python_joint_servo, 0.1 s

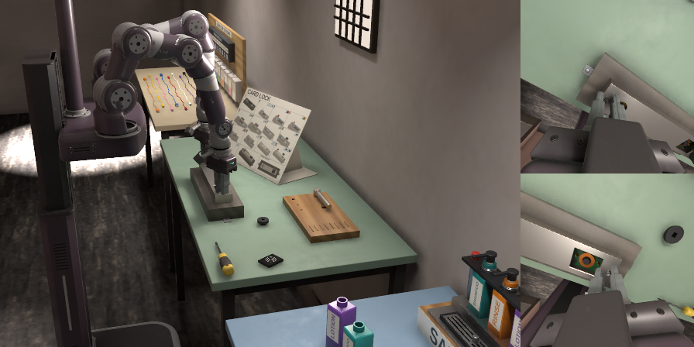R joints -16 23 70 69 7 16 -25, 382 -91 91, 1 4 -100, 56 -83 -3, 15. L joints 1 58 5 118 2 0 21, 384 195 91, -1 0 -100, 41 -91 0, 15. Torso joints 858. Base. Camera 19 -2016 938, 23 90 -38, 97 -25 0
right.servo_j([-0.274, 0.407, 1.225, 1.211, 0.115, 0.283, -0.434])
right.gripper.move(0.015)
left.servo_j([0.017, 1.016, 0.084, 2.054, 0.044, -0.007, 0.365])
left.gripper.move(0.015)
torso.move(0.858)
base.move(0.000, 0.000, 0.000)

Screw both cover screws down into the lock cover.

right.servo_j([-0.273, 0.396, 1.251, 1.187, 0.108, 0.291, -0.952])
left.servo_j([0.019, 0.965, 0.175, 2.003, 0.303, 0.004, 0.617])
